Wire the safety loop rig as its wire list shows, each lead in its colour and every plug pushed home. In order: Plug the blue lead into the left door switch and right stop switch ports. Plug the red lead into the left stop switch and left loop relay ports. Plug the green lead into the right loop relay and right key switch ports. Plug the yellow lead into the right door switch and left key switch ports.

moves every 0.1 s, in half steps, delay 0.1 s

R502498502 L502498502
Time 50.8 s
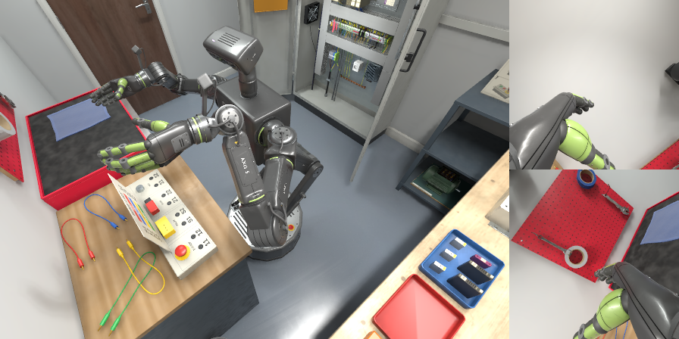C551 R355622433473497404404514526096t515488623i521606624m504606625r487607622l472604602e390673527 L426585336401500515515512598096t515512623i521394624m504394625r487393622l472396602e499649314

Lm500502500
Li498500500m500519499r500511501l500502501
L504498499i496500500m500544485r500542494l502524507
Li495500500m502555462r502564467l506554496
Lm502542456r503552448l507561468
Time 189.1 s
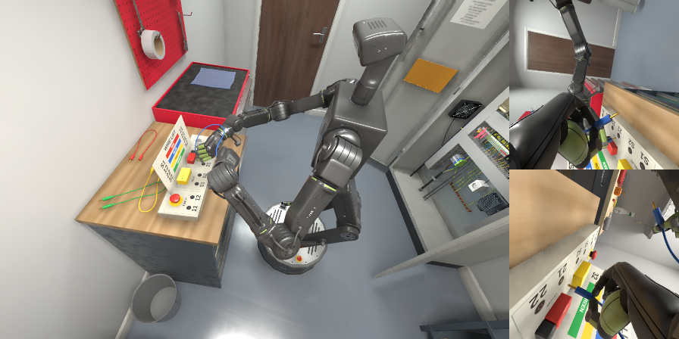C549 R450658400409541491511502401000t518536606i519554608m506544568r491541560l479541555e547643475 L483638369451577541448512416000t517462605i519444607m506455563r490457556l478458551e539654309

R514506505
R512504504
R508506503
R503508502 L502498501
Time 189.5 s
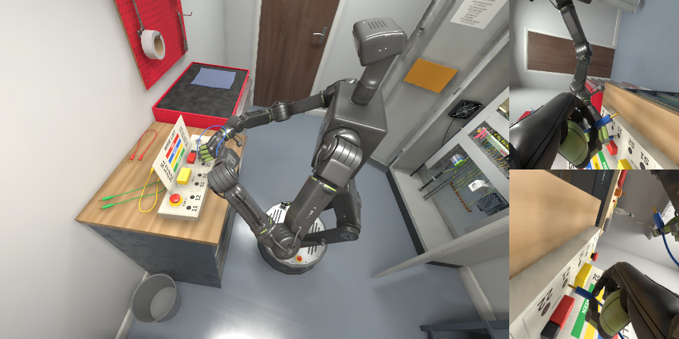C549 R452660400409541491511502401000t518536606i519554608m506544568r491541560l479541555e549644476 L483638369451577541448512416000t517462605i519444607m506455563r490457556l478458551e539654309

R502506501
R504504501
R507502500
R512502501
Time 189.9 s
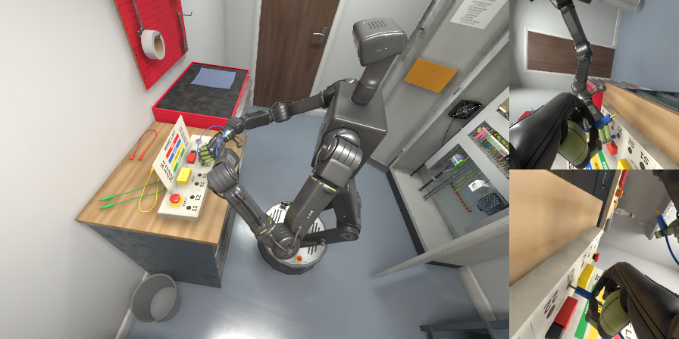C549 R452662400409541491511502401000t518536606i519554608m506544568r491541560l479541555e549645476 L483638369451577541448512416000t517462605i519444607m506455563r490457556l478458551e539654309

R512500501
R512504501
R509508501t500502499i501496498
R506510502i501497498
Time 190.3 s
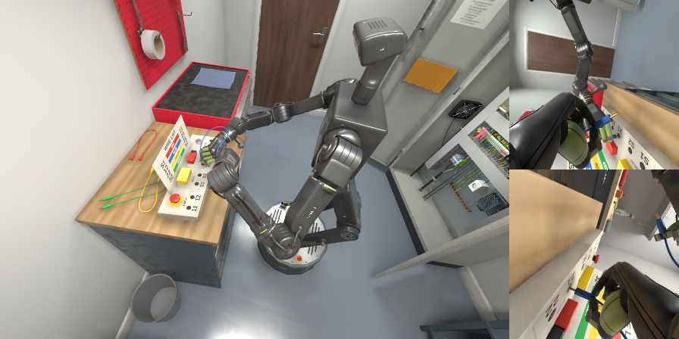C549 R454662400409541490511502401000t517536606i519554608m506544568r491541560l479541555e550646476 L483638369451577541448512416000t517462605i519444607m506455563r490457556l478458551e539654309

R503510502t500503499i501496498m500500499
Rr499501499l500500499
Rt501504498i501495497m500500498r499501498l500500498
Rm500500497
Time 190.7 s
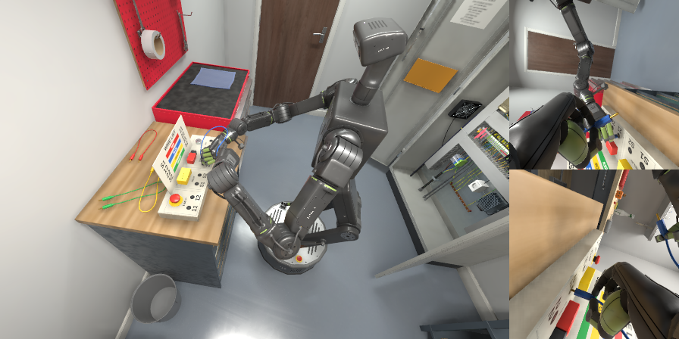C549 R454663400409541490511502401000t517536606i519554608m506544567r490541559l478541554e551647476 L483638369451577541448512416000t517462605i519444607m506455563r490457556l478458551e539654309

Rt501505498i501494497r500501498l500501498
Rm500501498r500501498
R502504504t501508496i502491494
R501508506t502513493i503487491
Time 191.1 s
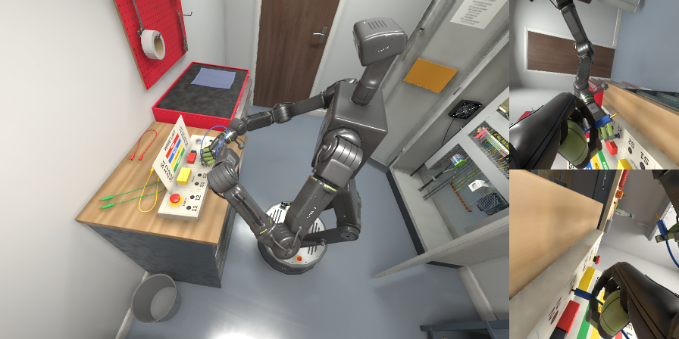C549 R454663400409541490511502401000t517536606i519554608m506545564r490543557l478542552e551647476 L483638369451577541448512416000t517462605i519444607m506455563r490457556l478458551e539654309

R503514507
R504524508t501514492i500486491
R505528506l500500499
R504532505m500500499
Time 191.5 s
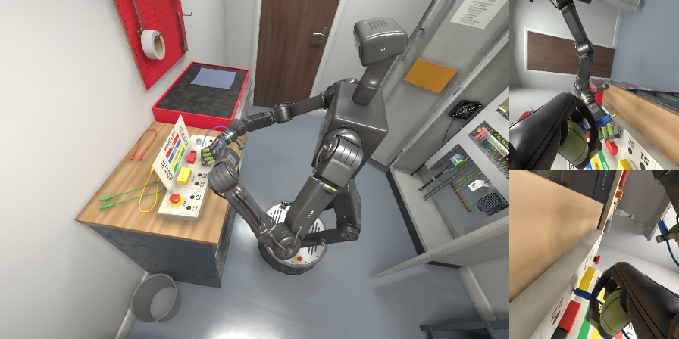C549 R454664400409540490511501401000t517536606i519554608m506545563r490543557l478542552e551647477 L483638369451577541448512416000t517462605i519444607m506455563r490457556l478458551e539654309

R504538505
R505540504
R506546505
R506550505
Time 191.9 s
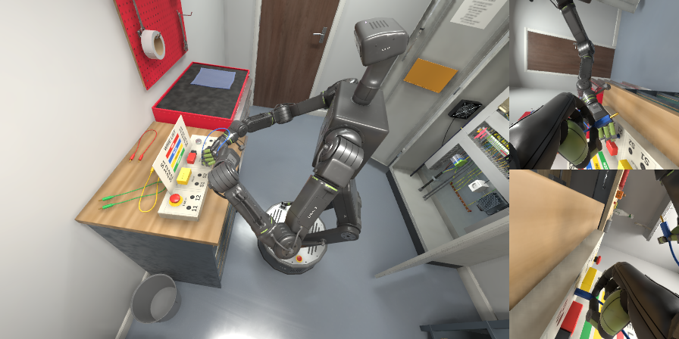C549 R454665400408538490511501401000t517536606i519554608m506545563r490543556l478542551e552648477 L483638369450576541448512416000t517462605i519444607m506455563r490457556l478458551e539654309

R504552505
hold
R504546505
R504536505
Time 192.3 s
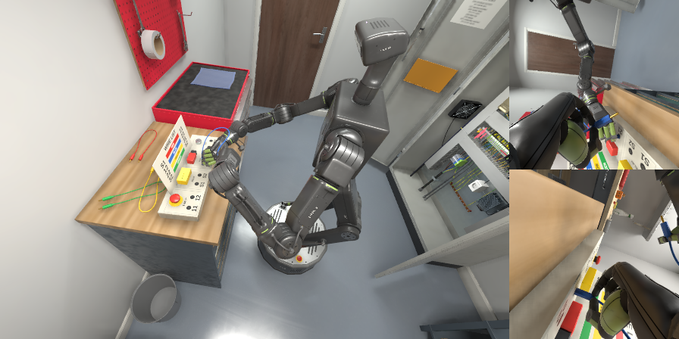C549 R454665401408538490511500401000t517536606i519554608m506545563r490543556l478542551e552648476 L484638369450576541448512416000t517462605i519444607m506455563r490457556l478458551e539654309

R502526504
R502516504
R502510504
hold
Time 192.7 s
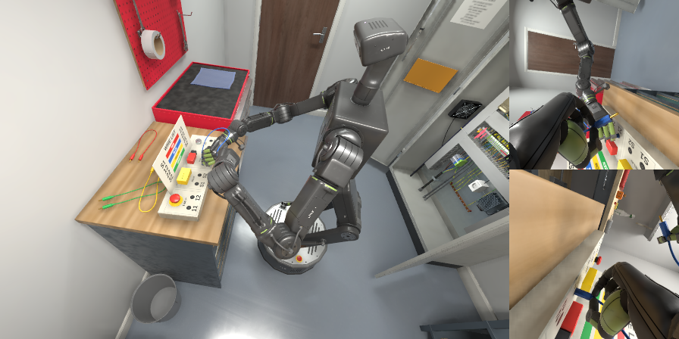C549 R454665401409540490511501401000t517536606i519554608m506545562r490543556l478542551e551648477 L483638369451577541448512416000t517462605i519444607m506455563r490457556l478458551e539654309

hold
R502510504
hold
R503506502t502512494i502489493m500500501l500500501
R503500502t501504498i501499497m500498503r500500503l500500503
R504496501t500493500i498510499m500498509r500497505l501498506
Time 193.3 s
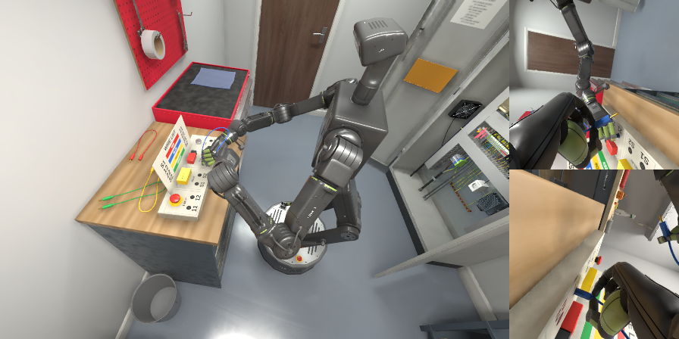C549 R454665401409540490511502401000t517536606i519554608m506545563r490543556l478542551e551647477 L483638369451577541448512416000t517462605i519444607m506455563r490457556l478458551e539654309

R504496501t499490501i497514500m500500508r500498505l501498507
R507494500t499489502i497514501m500501507r500499503
R516494502t500494501i499507501m500500504r500500502l501499503
R526490504t500498500i500502500r500500502
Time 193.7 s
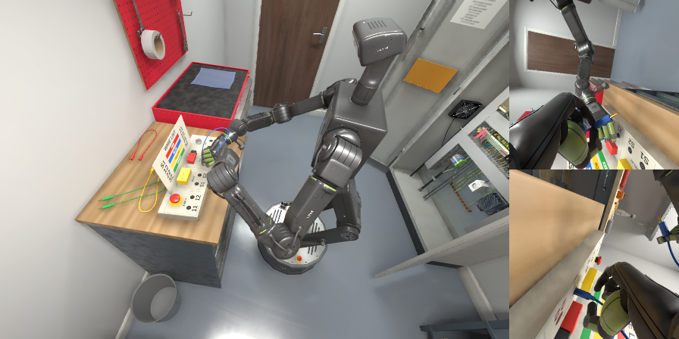C549 R455664401409541491511502401013t517528607i517567608m506544571r490541562l478540558e551648477 L483638369451577541448512416000t517462605i519444607m506455563r490457556l478458551e539654309

R538486505i500499500r500500502
R543478506r500500502
R544472507r500500502
R534474505r500500502
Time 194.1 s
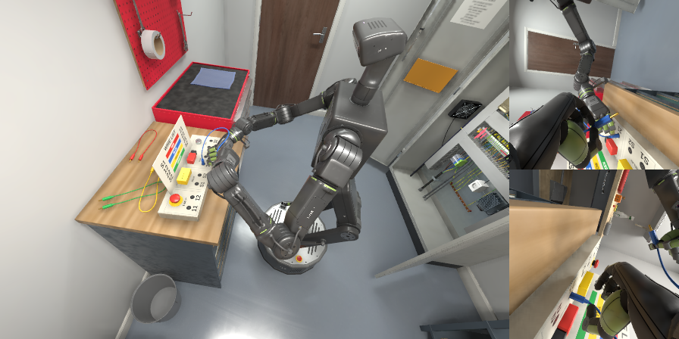C549 R462662401409541491511502401015t517526607i517568608m506543574r490540564l479539559e555651480 L483638369451577541448512416000t517462605i519444607m506455563r490457556l478458551e539654309

R518486503
hold
hold
hold
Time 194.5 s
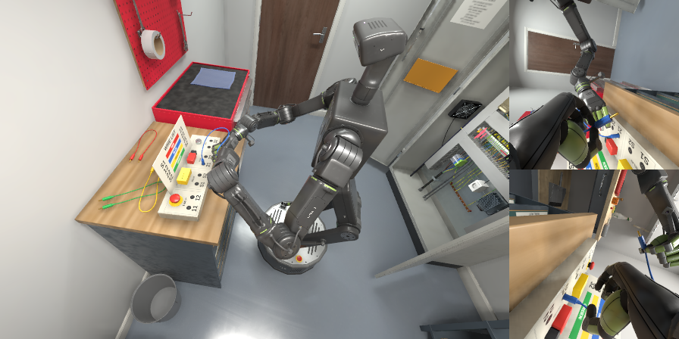C549 R466659402409541491511502401015t517526607i517568608m506543574r490540566l479539559e557652482 L483638369451577541448512416000t517462605i519444607m506455563r490457556l478458551e539654309

hold
L497496498500498503500
L486496495500494507500
L471496489502490514500
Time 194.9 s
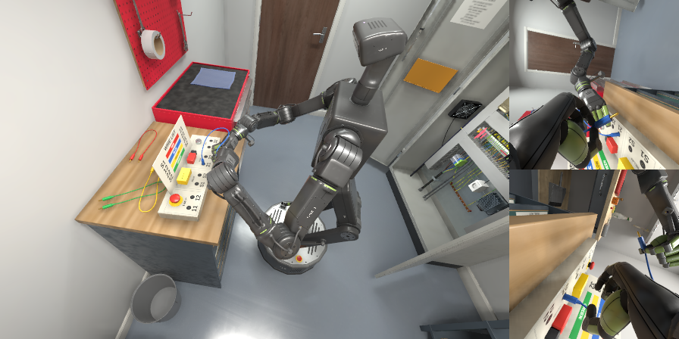C549 R466659402409541491511502401015t517526607i517568608m506543574r490540566l479539559e557652482 L482638368449576541448511415000t517462605i519444607m506455563r490457556l478458551e539654309

L458496482505484521500
L442496475506478526500
L430496471507474532500
L425502470507474535500
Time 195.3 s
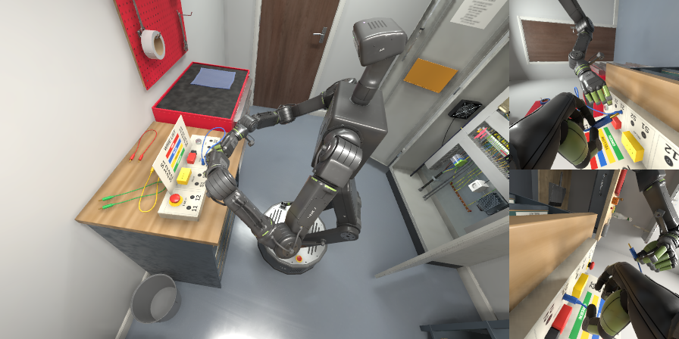C549 R466659402409541491511502401015t517526607i517568608m506543574r490540566l479539559e557652482 L470637364432565536458506409000t517462605i519444607m506455563r490457556l478458551e540656310

L427510472505474534500
L435524477504478528500e513530534
L445540485504484522500e514532535
L461556492501490516500e519530531
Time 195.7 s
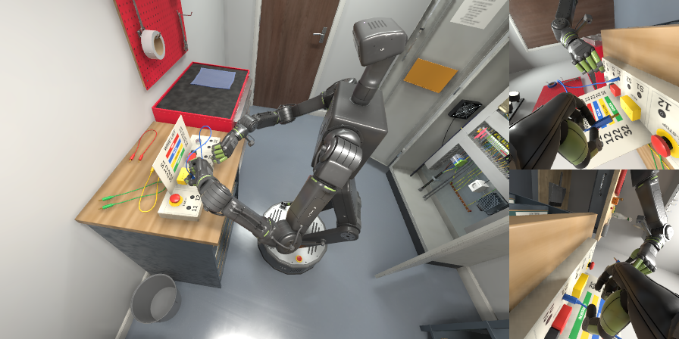C549 R466659402409541491511502401015t517526607i517568608m506543574r490540566l479539559e557652482 L453640358415546526473503404000t517462605i519444607m506455563r490457556l478458551e543661315

L475566497500492507500
L487562501499496504500
L494552501
L499536502500500500500
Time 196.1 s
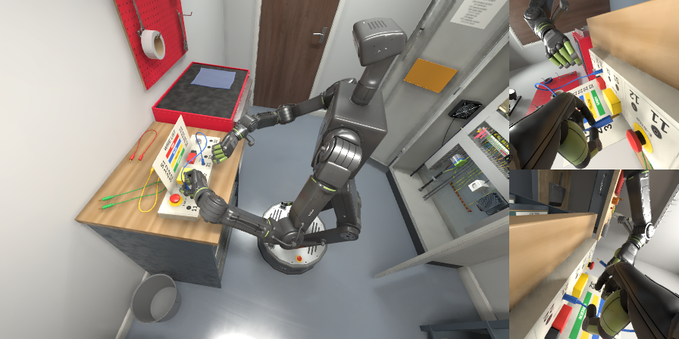C549 R466659402409541491511502401015t517526607i517568608m506543574r490540566l479539559e557652482 L448654357411541522477502403000t517462605i519444607m506455563r490457556l478458551e547667321

L502522501
hold
hold
L503496502
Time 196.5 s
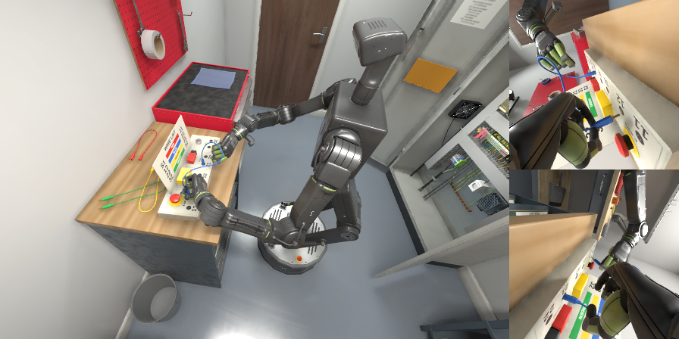C549 R466659402409541491511502401015t517526607i517568608m506543574r490540566l479539559e557652482 L447658356411541522477502403000t517462605i519444607m506455563r490457556l478458551e549668322

hold
hold
L504498505
L506500509
L505502506
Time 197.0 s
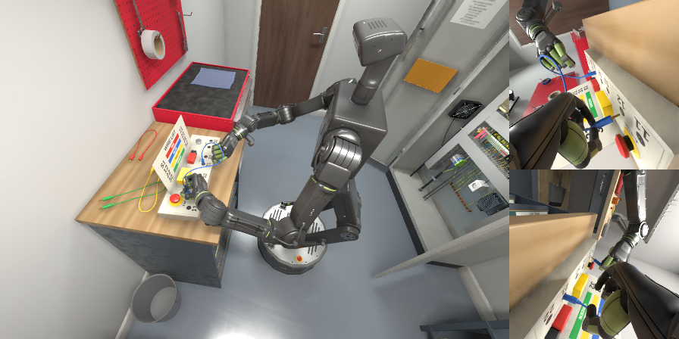C549 R466659402409541491511502401015t517526607i517568608m506543574r490540566l479539559e557652482 L447658357411541522477502403000t517462605i519444607m506455563r490457556l478458551e549668322

L505502504
L503504502
L504504501
L510502497
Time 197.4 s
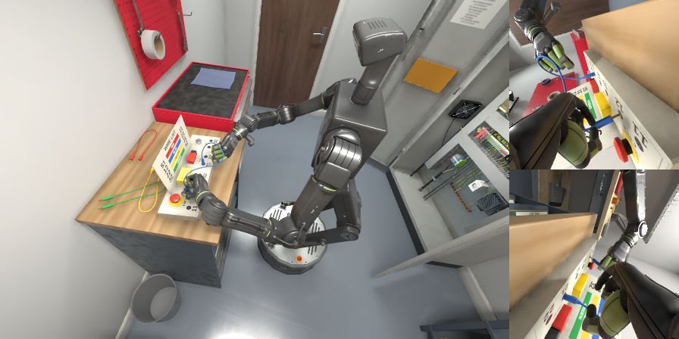C549 R466659402409541491511502401015t517526607i517568608m506543574r490540566l479539559e557652482 L448659358411541522477502403000t517462605i519444607m506455563r490457556l478458551e550669322

L516498495
L520498492
L520500492
L514502495
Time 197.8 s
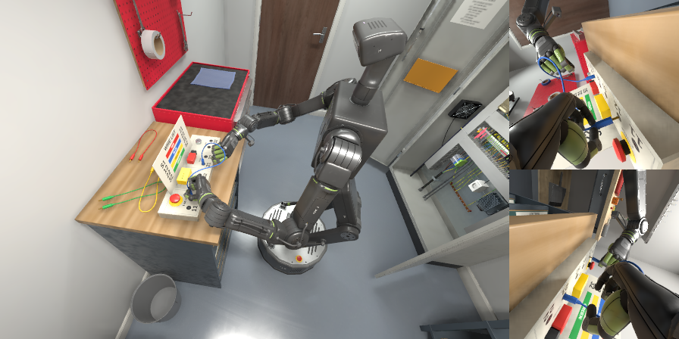C549 R466659402409541491511502401015t517526607i517568608m506543574r490540566l479539559e557652482 L451660356411541522477502403000t517462605i519444607m506455563r490457556l478458551e552669322

L506504499
hold
hold
hold
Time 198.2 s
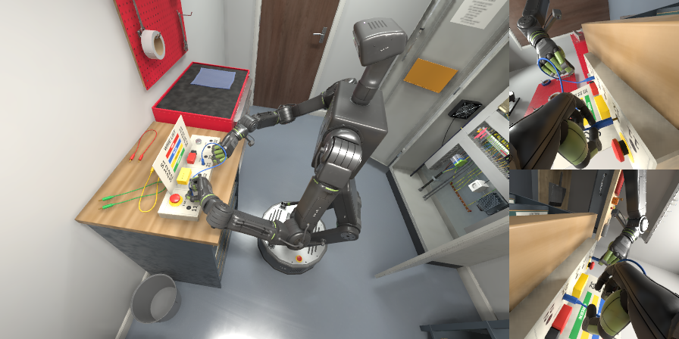C549 R466659402409541491511502401015t517526607i517568608m506543574r490540566l479539559e557652482 L452660356411541522477502403000t517462605i519444607m506455563r490457556l478458551e554670321

L503504500t502492496i502508496m500500501r500500501l500500501
L501508498t502488493i502512494
L501514498t502487493
L503518500i501512493r500500499l501500500
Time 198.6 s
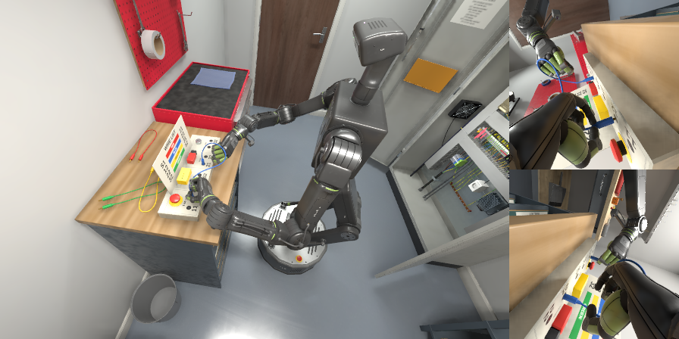C549 R466659402409541491511502401015t517526607i517568608m506543574r490540566l479539559e557652482 L452661356411540522477502403000t518461605i522443607m506455563r490457557l478458552e554670321

L505526496m500500499
L505526496
L506528499l500500499
L506536499
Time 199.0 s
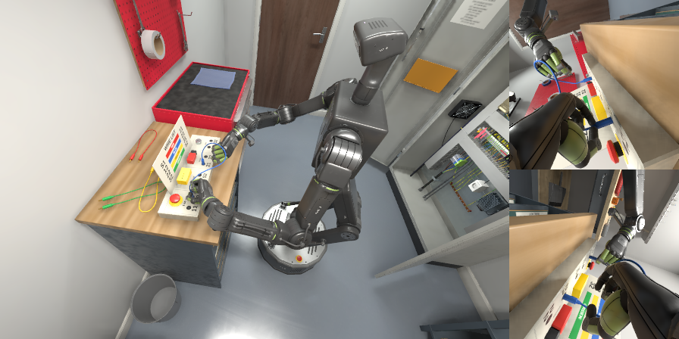C549 R466659402409541491511502401015t517526607i517568608m506543574r490540566l479539559e557652482 L452663355411539522477503403000t517461605i519444607m506455563r490457556l478458551e555670322

L507542500
L500500500500500500500
hold
hold
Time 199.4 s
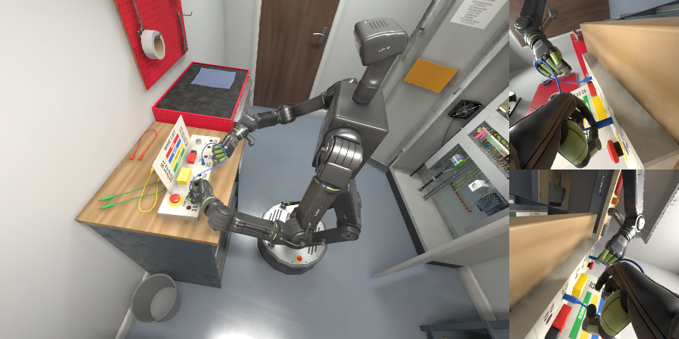C549 R466659402409541491511502401015t517526607i517568608m506543574r490540566l479539559e557652482 L452663355411539522477503403000t517461605i519444607m506455563r490458556l478458551e555671322

L503500500
hold
hold
L503504500497500498500
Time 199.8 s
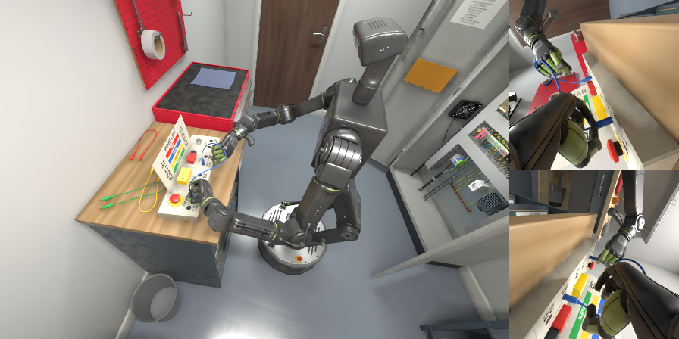C549 R466659402409541491511502401015t517526607i517568608m506543574r490540566l479539559e557652482 L452663355410538522477503403000t517460605i519444607m506455563r490458556l478458551e555671322

L503506500496500495500
hold
hold
L503502500r500499500
L503498500498502499500t502494496i502507496m500501503r500501502l500501501
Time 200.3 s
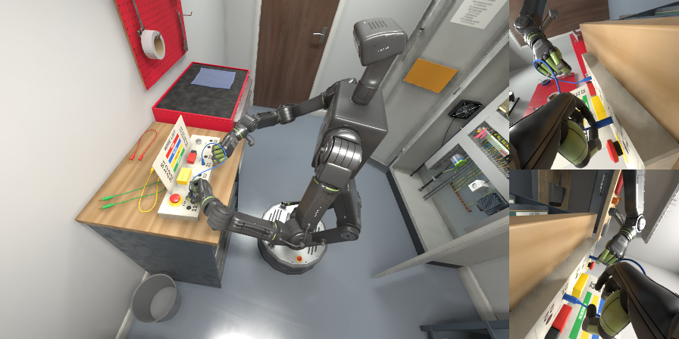C549 R466659402409541491511502401015t517526607i517568608m506543574r490540566l479539559e557652482 L452663355411540522477502403000t517460605i519444607m506455563r490458556l478458551e555670321

L503496500t501504500i500497499m500501506r500502506l501501503
Lt500512502i498489500m500502508r500502509l501502507
L511496498t499514502i498488501m500501508r500501507l501501505
L521492495i498490501m500500506
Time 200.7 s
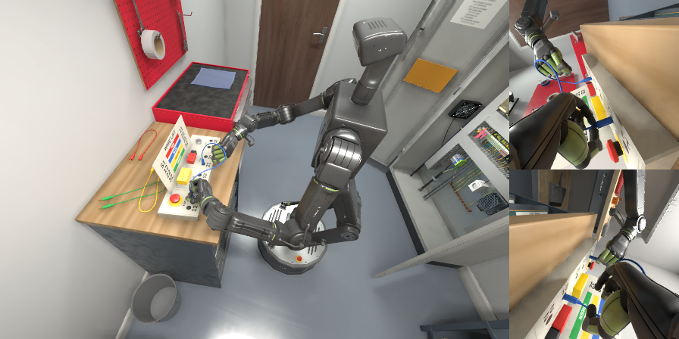C549 R466659402409541491511502401015t517526607i517568608m506543574r490540566l479539559e557652482 L452663355412541522477502403001t518464605i519440607m506457568r490459561l479460554e555670321

L532486493t500505500i500497501r500500502l500500502
L537482493t500501499
L540474492i500501500l500500502
L539470491
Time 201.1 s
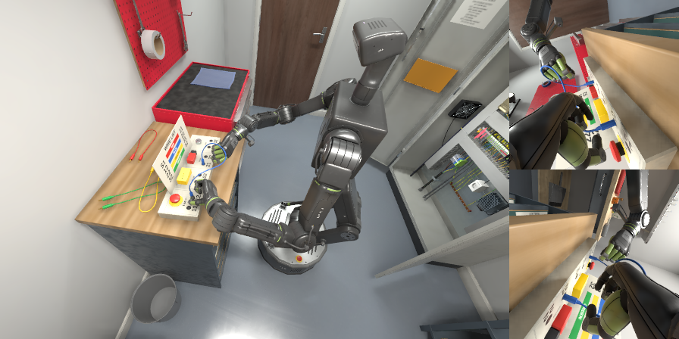C549 R466659402409541491511502401015t517526607i517568608m506543574r490540566l479539559e557652482 L457661354412541522476502403016t517475607i517431608m506457574r490460566l479460558e559670319

L526480494
Ll500501501
L502496501
hold
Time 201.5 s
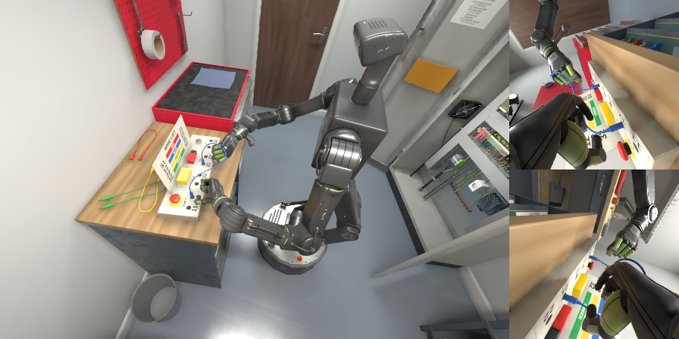C549 R466659402409541491511502401015t517526607i517568608m506543574r490540566l479539559e557652482 L463657352412541522476502403016t517475606i517432608m506457574r490460566l479461559e563670317

hold
hold
hold
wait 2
R507496510 L506488499
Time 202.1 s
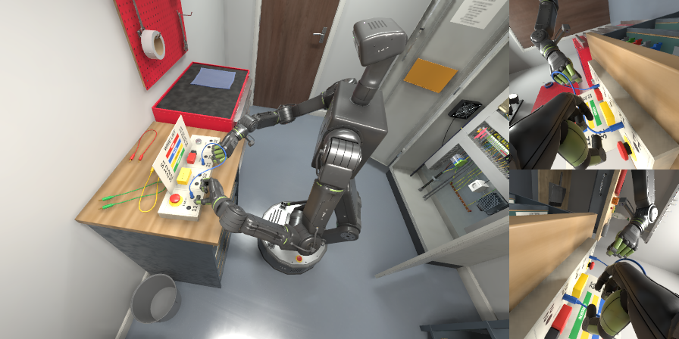C549 R466659402409541491511502401015t517526607i517568608m506543574r490540566l479539559e557652482 L463657352412541522476502403016t517475606i517432608m506457574r490460566l478461560e563670317

R514494522 L511478498
R523490544 L518474503
R530484561 L521474508500502500500
R540480581497504500500 L522472511500504500500
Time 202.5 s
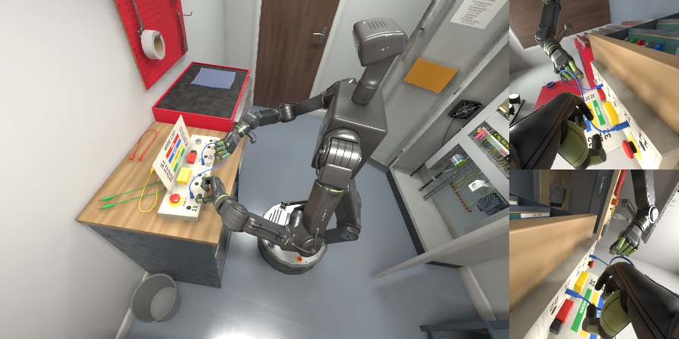C549 R469657408409541491511502401015t517526607i517568608m506543574r490540566l479539559e559652486 L465653352412541523476502403016t517475606i517432608m506457574r490460566l478461560e563669316

R546474593494508498500 L521472515502506501500
R550468598488516496500 L521474522500508503500
R552462599481524496500 L522476531499510502500
R551456596475534494500e579532527 L522480541502512501500
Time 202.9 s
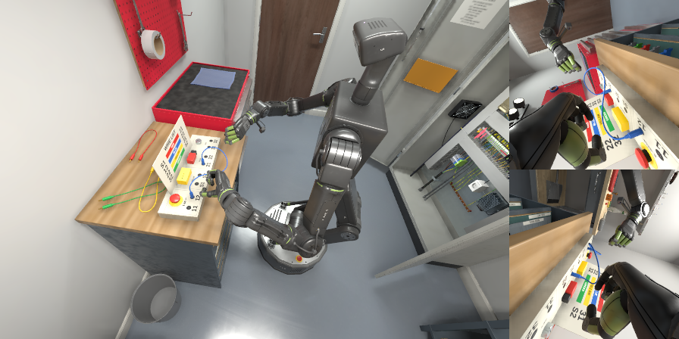C549 R479651428409542496502495400015t517526607i517568608m506543574r490540566l479539559e570652502 L469648357413540527471502404016t517475606i517432608m506457574r490460566l478461560e563669315

R551452594469542492500 L522486548502514501500
R551448594466548493500 L520492554500516503500e487506515
R551446594464550491500 L519496558500518503500
R550446595464550491500 L517498565502518501500
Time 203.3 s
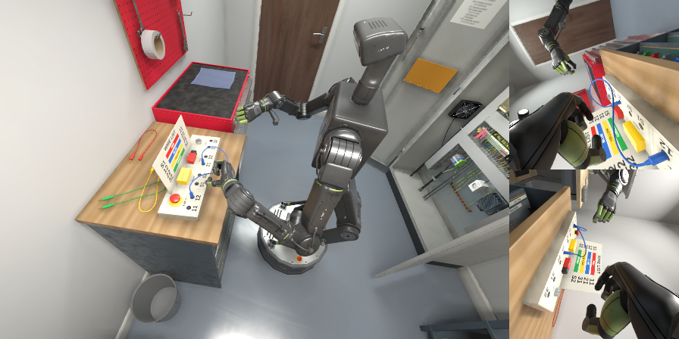C549 R490641449413548513471473408015t517526607i517568608m506543574r490540566l479539559e587659506 L473646368416539537461502408016t517475606i517432608m506457574r490460566l478461560e561669316

R550446595464550491500 L518500567502520501500
R550448595464550491500 L517502569500520503500
R550446595464550491500e503510485 L517504569500520503500
R550446595464550491500 L517502569500520503500
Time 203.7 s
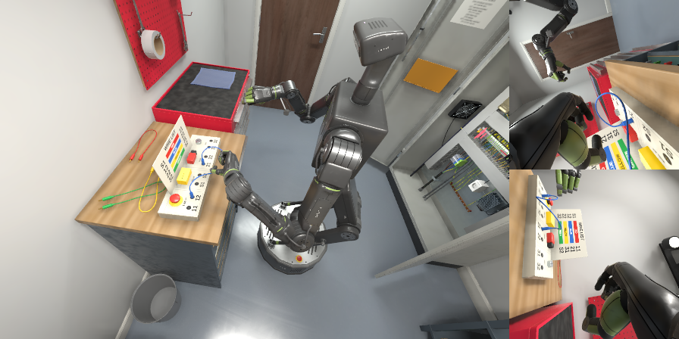C549 R501630470424558529440455434015t517526607i517568608m506543574r490540566l479539559e595663504 L477647382421538548448502415016t517475606i517432608m506457574r490460566l478461560e557670320

R548448594463550490500 L518502567502520501500
R547446596463552490500 L518502567502520501500e477508532
R548444597464552491500 L517504569500520503500
R548446597464550491500 L517504569500520503500
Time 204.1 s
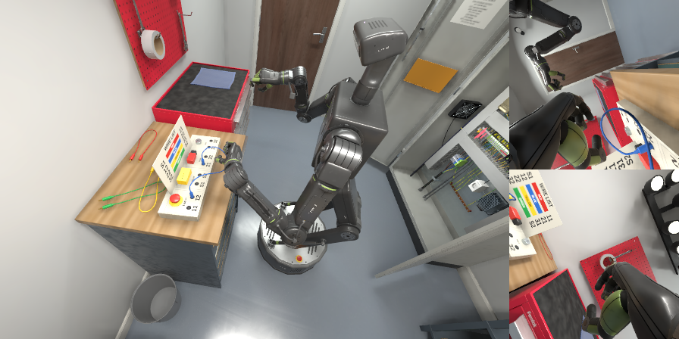C549 R511619490441572536419447474015t517526607i517568608m506543574r490540566l479539559e590662505 L481648398429537560436502423016t517475606i517432608m506457574r490460566l478461560e552671325

R550446595464550491500 L518502567502520501500
R551448596463550490500e480422562 L518502567502520501500
R553450598463550490500e520404588 L518502567500520503500
R556454600463550490500e549398592 L518502567502520504500
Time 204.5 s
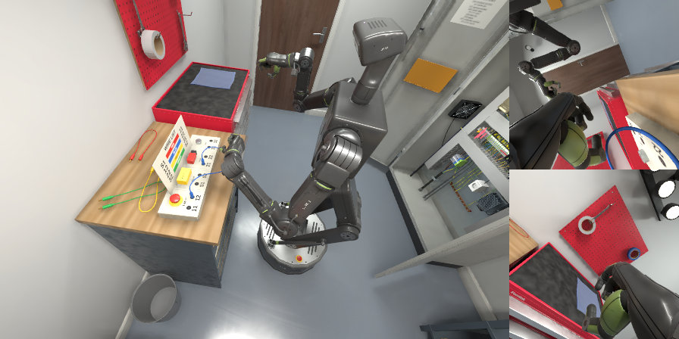C549 R522609511459585534415451519015t517526607i517568608m506543574r490540566l479539559e583650513 L484649413438536570425502433016t517475606i517432608m506457574r490460566l478461560e546671332

R559460599463550490500e564404579 L518502567503520502500
R563466600464550491500e584408565 L516504566502520501500
R564470599464548491500e602410554 L516502563500520503500
R566474600464548491500e596414538 L515502558500518503500
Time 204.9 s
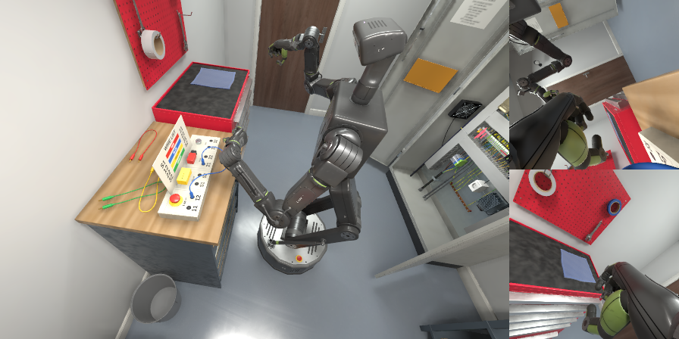C549 R536602533476595521428468561015t517526607i517568608m506543574r490540566l479539559e597629531 L488650428449534579416501445016t517475606i517432608m506457574r490460566l478461560e541671341

R567474598464550491500e584420524 L514502552502516501500
R567478595466548493500e572424513 L512502545500514500500
R562478592469546492500e561430507 L510500537500512500500
R554480579473540493500e542440503 L508500530502510501500
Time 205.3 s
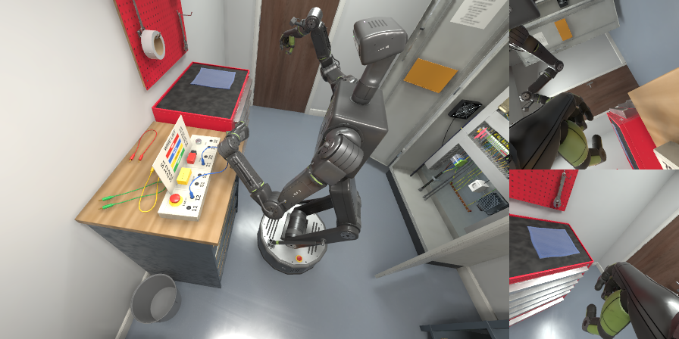C549 R551597554486599501454492588015t517526607i517568608m506543574r490540566l479539559e616611537 L490651440458533584411500455016t517475606i517432608m506457574r490460566l478461560e537670349

R544482562477532494500e527452500 L506500522502508501500e496498512
R529486541485522497500e518464498 L505498516e494496505
R520492524491514499500e511480498 L505500511500504500500e489496505
R511494508e506492499 L502498504e492496504
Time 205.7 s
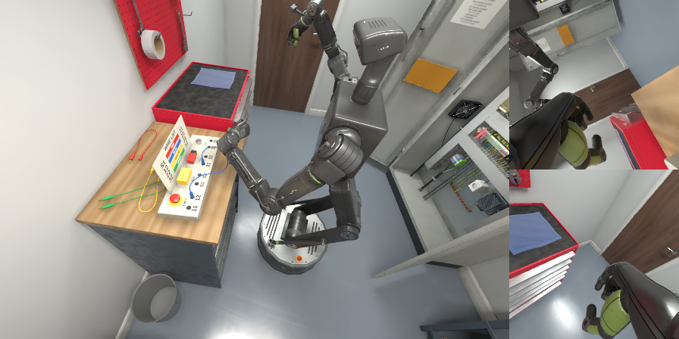C549 R559595566488599488474508596015t517526607i517568608m506543574r490540566l479539559e623600537 L492652445462533586409500460016t517475606i517432608m506457574r490460566l478461560e535669353

hold
hold
hold
hold
R501498496
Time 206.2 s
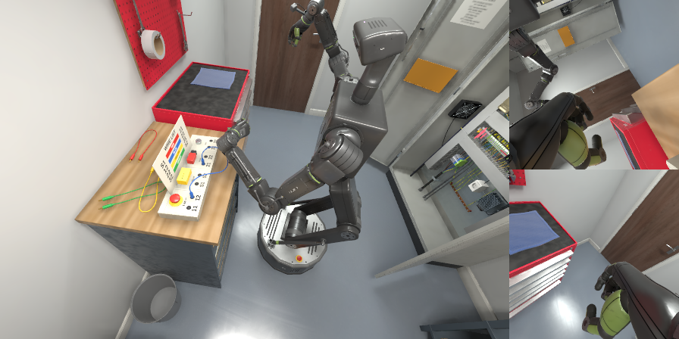C549 R560594567488599488475509597015t517526607i517568608m506543574r490540566l479539559e623599537 L492652446463533587408500461016t517475606i517432608m506457574r490460566l478461560e534668353

R499498494 L501500496
hold
R499496494 L499498494
hold
hold
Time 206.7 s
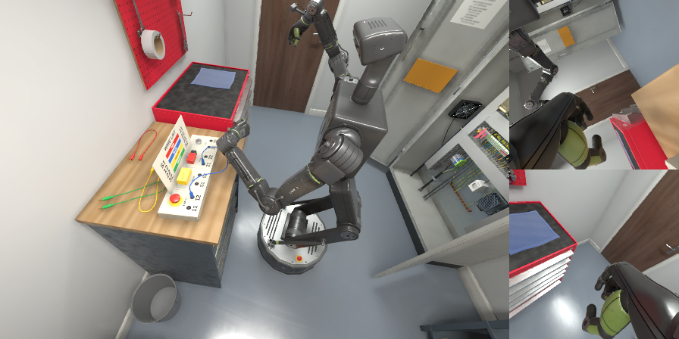C549 R560594567488599488475509597015t517526607i517568608m506543574r490540566l479539559e623599537 L492652445463533587408500461016t517475606i517432608m506457574r490460566l478461560e534668353

hold
B500499504
B501498511
B503496520
B504494528
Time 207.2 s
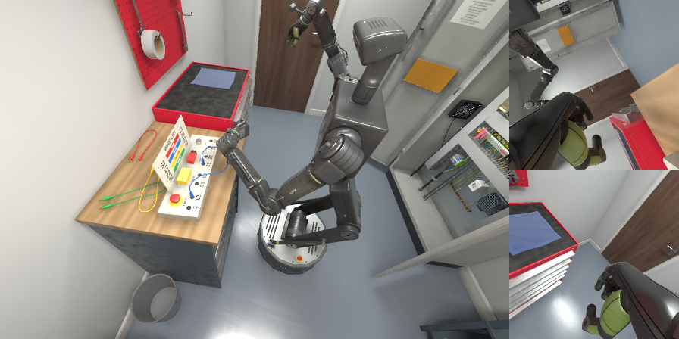C549 R558594566488599488474509596015t517526607i517568608m506543574r490540566l479539559e621599537 L491652444461533586409500459016t517475606i517432608m506457574r490460566l478461560e535668352

B504492536
B505491543
L504498498 B506490550
B507489557
